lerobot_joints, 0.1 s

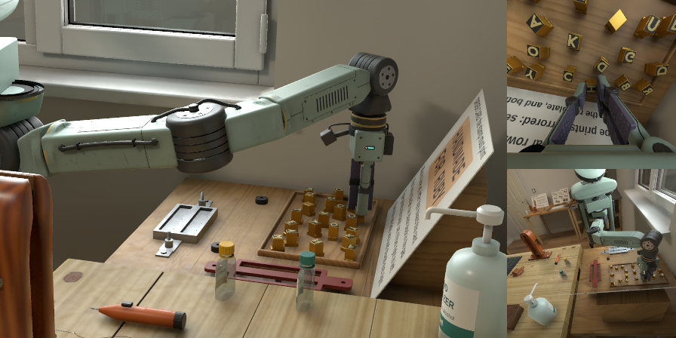R joints 24 99 -82 63 -85 101 -140, 857 86 45, 0 0 -100, 0 100 0, 18. Torso joints 575. Base. Camera 635 -1395 585, 1 95 -31, 100 0 4
{"j1.pos": 24.2, "j2.pos": 99.4, "j3.pos": -81.9, "j4.pos": 62.9, "j5.pos": -85.1, "j6.pos": 101.4, "j7.pos": -140.2, "grip.pos": 15, "t1.pos": 574.9, "forward.pos": 0.0, "left.pos": 0.0, "turn_left.pos": 0.0}

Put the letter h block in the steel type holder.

{"j1.pos": 23.4, "j2.pos": 101.2, "j3.pos": -81.1, "j4.pos": 60.9, "j5.pos": -84.3, "j6.pos": 103.1, "j7.pos": -140.9, "grip.pos": 12, "t1.pos": 575.0, "forward.pos": -0.1, "left.pos": -0.2, "turn_left.pos": 0.0}
